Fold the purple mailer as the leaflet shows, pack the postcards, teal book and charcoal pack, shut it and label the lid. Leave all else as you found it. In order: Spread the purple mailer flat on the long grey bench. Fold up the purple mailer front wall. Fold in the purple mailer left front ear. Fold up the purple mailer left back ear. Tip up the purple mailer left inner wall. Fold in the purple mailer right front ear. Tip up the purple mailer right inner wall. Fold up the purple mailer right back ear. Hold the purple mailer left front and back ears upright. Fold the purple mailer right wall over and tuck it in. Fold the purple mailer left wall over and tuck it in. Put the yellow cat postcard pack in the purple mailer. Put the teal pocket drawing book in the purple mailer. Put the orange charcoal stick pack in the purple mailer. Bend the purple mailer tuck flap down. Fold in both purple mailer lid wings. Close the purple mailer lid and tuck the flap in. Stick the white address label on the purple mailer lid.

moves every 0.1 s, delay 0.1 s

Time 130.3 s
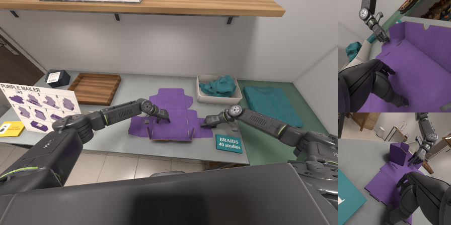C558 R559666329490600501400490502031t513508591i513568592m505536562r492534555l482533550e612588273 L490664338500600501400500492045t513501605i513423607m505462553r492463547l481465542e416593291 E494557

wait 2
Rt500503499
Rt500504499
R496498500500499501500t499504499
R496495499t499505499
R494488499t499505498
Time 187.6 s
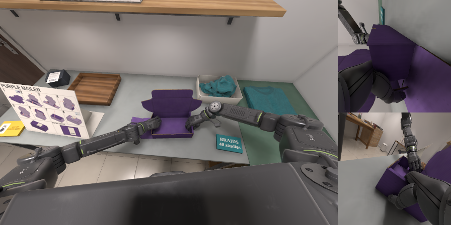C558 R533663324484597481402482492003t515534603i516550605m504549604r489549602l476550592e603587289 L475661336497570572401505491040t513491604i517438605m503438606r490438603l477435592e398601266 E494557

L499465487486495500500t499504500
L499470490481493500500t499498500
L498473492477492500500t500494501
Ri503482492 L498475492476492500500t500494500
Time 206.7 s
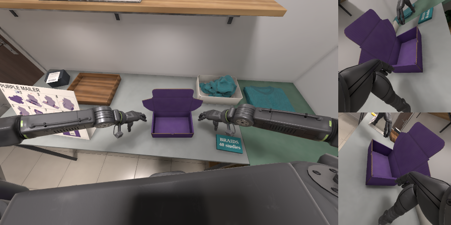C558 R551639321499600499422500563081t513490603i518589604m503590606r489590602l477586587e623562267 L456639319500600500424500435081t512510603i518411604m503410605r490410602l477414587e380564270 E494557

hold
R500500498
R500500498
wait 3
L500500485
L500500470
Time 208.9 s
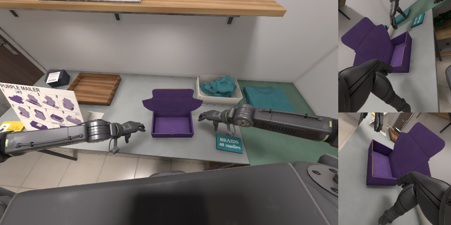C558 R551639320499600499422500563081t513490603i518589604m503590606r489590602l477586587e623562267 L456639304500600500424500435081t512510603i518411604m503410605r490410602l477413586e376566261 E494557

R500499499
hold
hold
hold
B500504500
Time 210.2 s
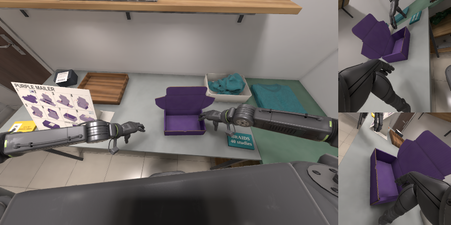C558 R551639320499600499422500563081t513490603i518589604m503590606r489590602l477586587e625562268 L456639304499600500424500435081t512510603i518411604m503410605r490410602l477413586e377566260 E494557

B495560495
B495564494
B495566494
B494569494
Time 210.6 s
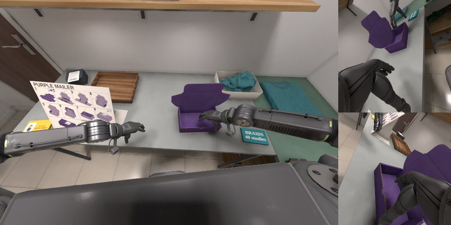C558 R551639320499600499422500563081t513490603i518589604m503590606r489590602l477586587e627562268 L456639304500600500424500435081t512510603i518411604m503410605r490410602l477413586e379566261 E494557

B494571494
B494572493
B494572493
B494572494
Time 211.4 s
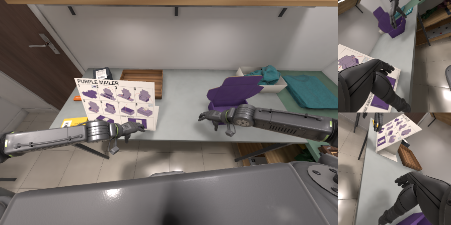C558 R551639320499600499422500563081t513490603i518589604m503590606r489590602l477586587e627562268 L456639304500600500424500435081t512510603i518411604m503410605r490410602l477413586e379566261 E494557

B495557495
B495552495
B496547496
B497541497
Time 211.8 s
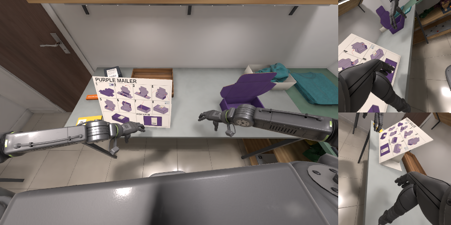C558 R551639320499600499422500563081t513490603i518589604m503590606r489590602l477586587e627562268 L456639304500600500424500435081t512510603i518411604m503410605r490410602l477413586e379566261 E494557

B497535497
B497528497
B498521498
B499513499
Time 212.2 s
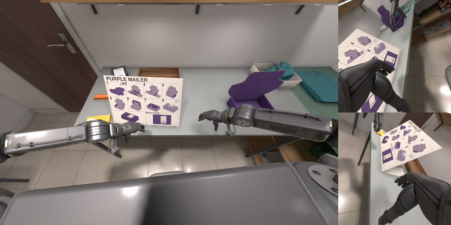C558 R551639320500600499422500563081t513490603i518589604m503590606r489590602l477586587e626562267 L456639304500600500424500435081t512510603i518411604m503410605r490410602l477413586e378566260 E494557

B500506499
hold
hold
hold
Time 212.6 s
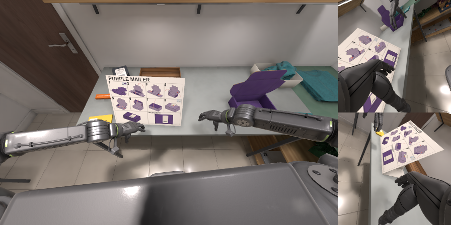C558 R551639320499600499422500563081t513490603i518589604m503590606r489590602l477586587e624562267 L456639304500600500424500435081t512510603i518411604m503410605r490410602l477413586e376566260 E494557

hold
hold
Li500499500
Lt500504498i500494497m500497498r500499500
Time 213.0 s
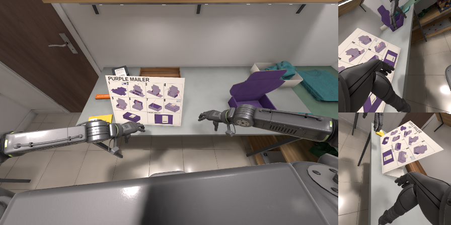C558 R551639320499600499422500563081t513490603i518589604m503590606r489590602l477586587e624562267 L456639304500600500424500435081t512510603i518411604m503410605r490410602l477413586e376566260 E494557

Lt499512494i500486492m500491494r500494497l499496497
Lt500517490i500482488m500484490r500490494l499491494
Lt500516488i500481486m500483488r500483488l498485487
Lt501510492i500489491r500487491l498484485
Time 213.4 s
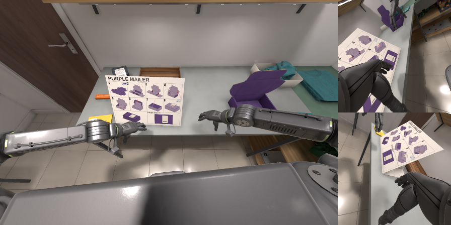C558 R551639320499600499422500563081t513490603i518589604m503590606r489590602l477586587e623562267 L456639304500600500424500435081t512524596i517397597m503398598r490403598l476409583e376566260 E494557

Li500495495m500494495
Lt500502498r500494495
Lm500499499
L492500501500497500500t500500499i500501500m500501500r500498498
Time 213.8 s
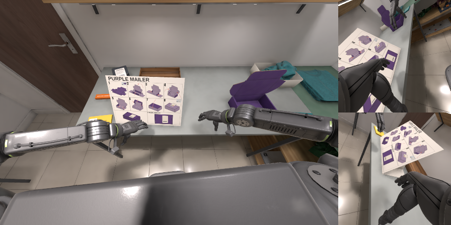C558 R551639320499600499422500563081t513490603i518589604m503590606r489590602l477586587e624562267 L456639304500600500424500435081t513531590i517390590m503390591r490391589l474395571e376566260 E494557

L473500505500490500500t500499500m500501500
L454500509500482500500
L440500512500477500500
L434500513500474500500
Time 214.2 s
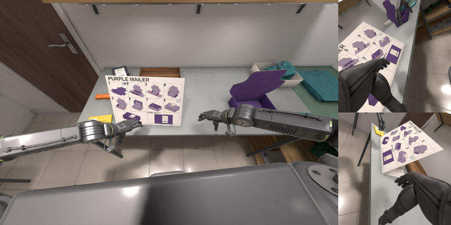C558 R551639320499600499422500563081t513490603i518589604m503590606r489590602l477586587e623562267 L448639306500600500432500426081t513530589i517391590m503391591r490390588l474395570e374564256 E494557

L433500514501474500500
L433500516501473500500
L435501521501474500500
L437503526500474501500
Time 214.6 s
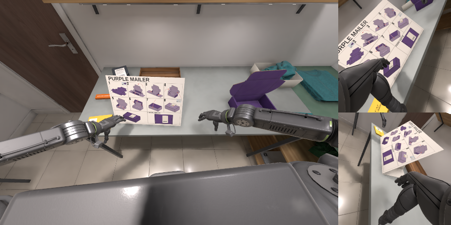C558 R551639320499600499422500563081t513490603i518589604m503590606r489590602l477586587e624562267 L427639311500600500456500410081t513530590i517391590m503391591r490390588l474395570e371560244 E494557

L439504530500474501500
L441505533500473501500
L441505534500473501500
L442505535500473500500
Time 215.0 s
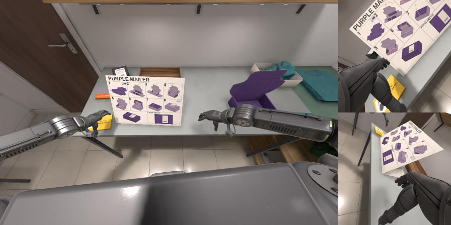C558 R551639320499600499422500563081t513490603i518589604m503590606r489590602l477586587e624562267 L408641320500600500483500401081t513530590i517391590m503391591r490390588l474395570e370559241 E494557

L441505535501474500500e503503518
L448505531501477500500
L465503521501484501500
L482501511
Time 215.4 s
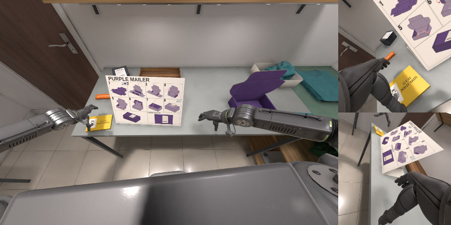C558 R551639320499600499422500563081t513490603i518589604m503590606r489590602l477586587e624562267 L390643331501600500510500401081t513530590i517391590m503391591r490390588l474395570e371560245 E494557

hold
hold
hold
hold
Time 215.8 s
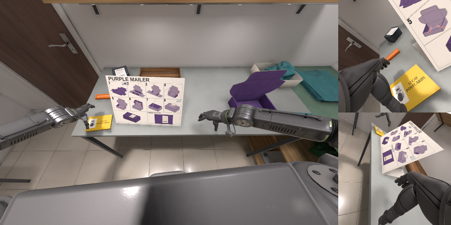C558 R551639320499600499422500563081t513490603i518589604m503590606r489590602l477586587e624562267 L387643333500600500515500401081t513530590i517391590m503391591r490390588l474395570e371561247 E494557

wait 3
L501499500
hold
hold
L501499499
hold
hold
L500514501
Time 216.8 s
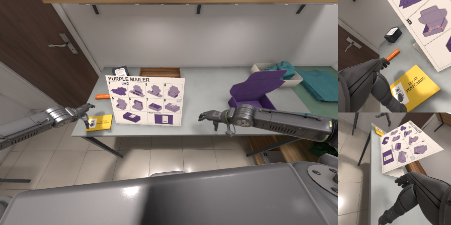C558 R551639320499600499422500563081t513490603i518589604m503590606r489590602l477586587e624562267 L387643333500600500515500401081t513530590i517391590m503391591r490390588l474395570e371561248 E494557

L499529504500501500500
L499541506
L499544507500502500500
L499540504
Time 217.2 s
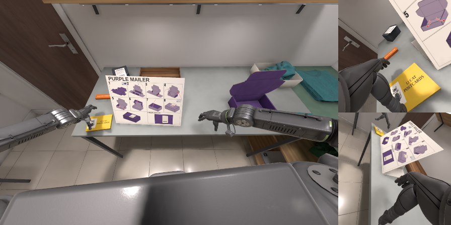C558 R551639320499600499422500563081t513490603i518589604m503590606r489590602l477586587e624562267 L387650334500600500514500401081t513530590i517391590m503391591r490390588l474395570e372564251 E494557

L500533502
L500528500
L500524499
L501520499
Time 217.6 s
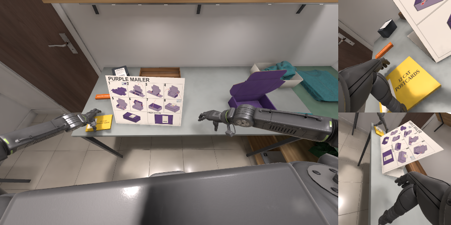C558 R551639320499600499422500563081t513490603i518589604m503590606r489590602l477586587e624562267 L387661335500600500513500401081t513530590i517391590m503391591r490390588l474395570e375570256 E494557

L500514499t500498502i500502502m500502502r500503502l501503503
Lt500492506i500507506m500507506r500508507l501504505
Lt500490508i500509507m500508507r500509507
Lt500496504i500501500m500500499r500504503l501502502
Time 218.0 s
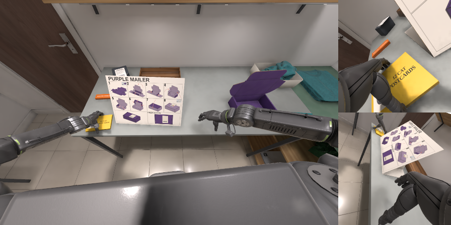C558 R551639320499600499422500563081t513490603i518589604m503590606r489590602l477586587e624562267 L387667335500600500513500401081t513528592i517393592m503393593r490392590l475398574e377573257 E494557

L501499498t500498502i500499499m500500499r500502501l501502502
L500499499
L500498499t500497501i500502501m500501501r500502501l500502502
L500498499t501495503i500503502m500502502r500502502
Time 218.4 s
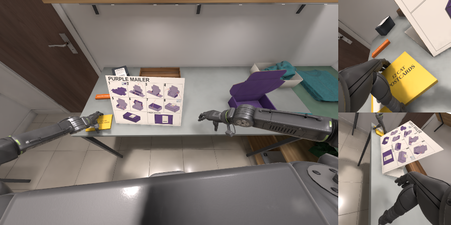C558 R551639320499600499422500563081t513490603i518589604m503590606r489590602l477586587e624562267 L387667335500600500513500401081t512523596i517395594m503395594r490398594l476401577e377573257 E494557

L500497499t500494503i500503502m500503502
Lt500494503i500503502l500501501
L500498499t500493503i500504502m500503501r500502501l500502501
Lt500492503i500505502m500503501r500502501l500502502
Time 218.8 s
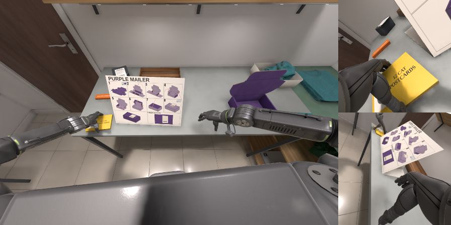C558 R551639320499600499422500563081t513490603i518589604m503590606r489590602l477586587e624562267 L387666335500600500513500401081t513518599i517399596m503398597r490400596l476404579e377573257 E494557

Lt500491504i500505503m500503502r500503502
Lt500491504i500506503m500503502r500503501l500501501
Lt500490504m500503502r500504501
Lt500489504i500507504m500503502r500504501l500502501
Lt500488503m500503501r500502501l500502501
Li500507503m500503501
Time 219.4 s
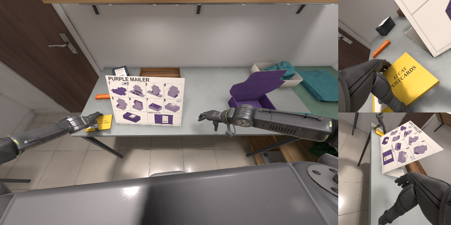C558 R551639320499600499422500563081t513490603i518589604m503590606r489590602l477586587e624562267 L387666335500600500513500401081t513517600i517401597m503401599r490401597l476406581e376573257 E494557

Lt500487504i500508504m500504502l500501501
Lt499488504r500503501l500501501
hold
L500499499t499486504i500509503l500501501
L500494499
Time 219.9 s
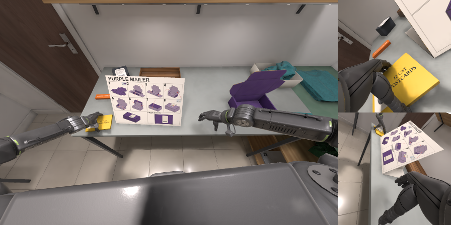C558 R551639320499600499422500563081t513490603i518589604m503590606r489590602l477586587e624562267 L387666335500600500513500401081t513516600i517401598m503401600r490402597l476408582e376573257 E494557

L500486499e496488499
L500468499
L501451500
L501438499
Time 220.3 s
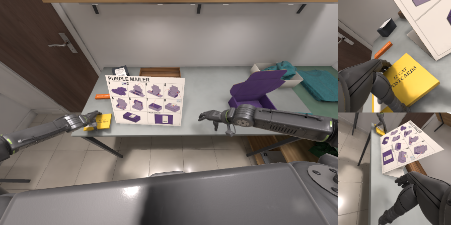C558 R551639320499600499422500563081t513490603i518589604m503590606r489590602l477586587e624562267 L387660335500600500513500401081t512516600i517402598m503401600r490402597l476408583e376570256 E494557

L501437499
L501452498
hold
hold
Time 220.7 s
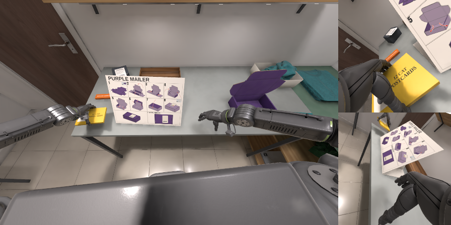C558 R551639320499600499422500563081t513490603i518589604m503590606r489590602l477586587e624562267 L387643335500600500513500401081t512516600i518402598m503401600r490402597l476408583e372561250 E494557

hold
hold
hold
L503498480
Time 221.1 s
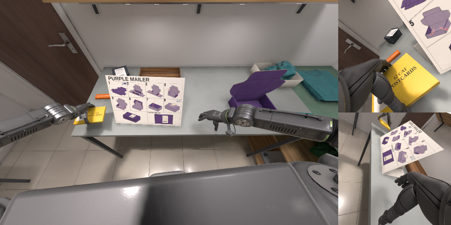C558 R551639320499600499422500563081t513490603i518589604m503590606r489590602l477586587e624562267 L387641335500600500513500401081t512516600i518402598m503401600r490402597l476408583e372560249 E494557

L505499461
L506499444
L506499438t501486504r500504502l500501501
L507499436
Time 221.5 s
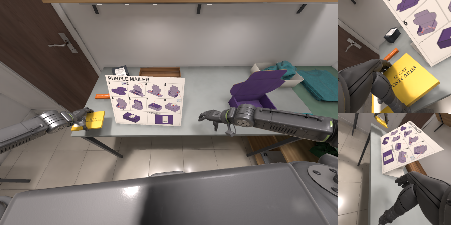C558 R551639320499600499422500563081t513490603i518589604m503590606r489590602l477586587e624562267 L388641324500600500513500401081t512516600i518402598m503401600r490402597l476408583e370559242 E494557

L507499439
L506499455
hold
hold
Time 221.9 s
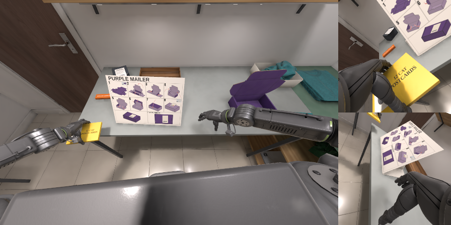C558 R551639321499600499422500563081t513490603i518589604m503590606r489590602l477586587e624562267 L390641307500600501513501401081t514516600i517402598m503402600r489402598l476409584e370554228 E494557

hold
Lt498486504i499507504r501504502
hold
hold
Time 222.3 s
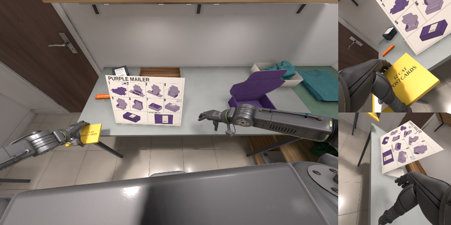C558 R551639320499600499422500563081t513490603i518589604m503590606r489590602l477586587e624562267 L390641306500600500513500401081t513516600i517401598m503402600r490402598l476409584e370553226 E494557

Li500508503r500506502
B500498500
B500494500
B500487500
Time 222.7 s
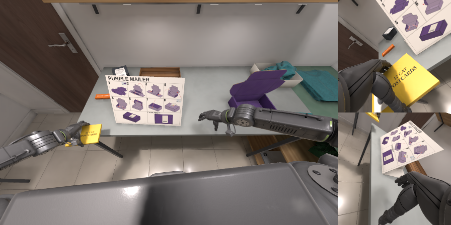C558 R551639320499600499422500563081t513490603i518589604m503590606r489590602l477586587e624562267 L390641306500600500513500401081t513516600i517401599m503402600r489403598l476409584e370553226 E494557

B499479500
B499472500
B499465499
B499459499
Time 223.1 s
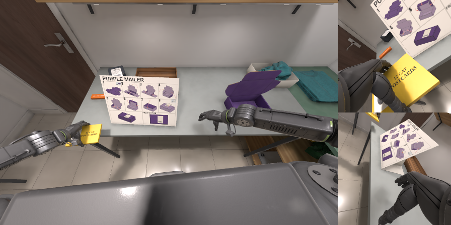C558 R552639320499600499422500563081t513490603i518589604m503590606r489590602l477586587e623562267 L391641306500600500513500401081t513516600i517402599m503402600r489403598l476409584e369553226 E494557

B499453500
B499448500
B499443500
Lt498485504i500507503m501502500r501505502 B499439499
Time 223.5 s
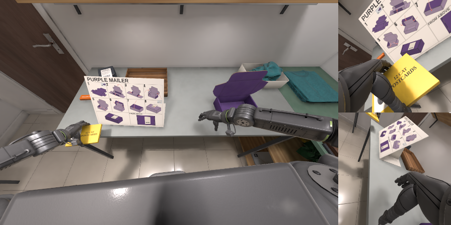C558 R551639320499600499422500563081t513490603i518589604m503590606r489590602l477586587e621562267 L390642306500600500513500401081t513516600i517402599m503402600r489403598l476409584e367553226 E494557

B499436499
B498433499
B498430500
B498428500
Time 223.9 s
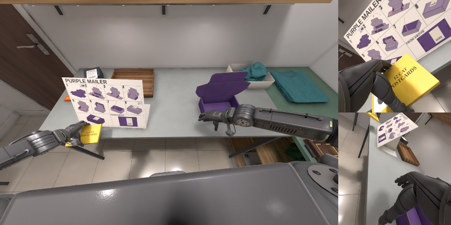C558 R551639320499600499422500563081t513490603i518589604m503590606r489590602l477586587e620562267 L390641306500600500513500401081t512516600i517401599m504402600r490402598l476409584e366553226 E494557

B498428499
B498428499
B499429499
B499430500
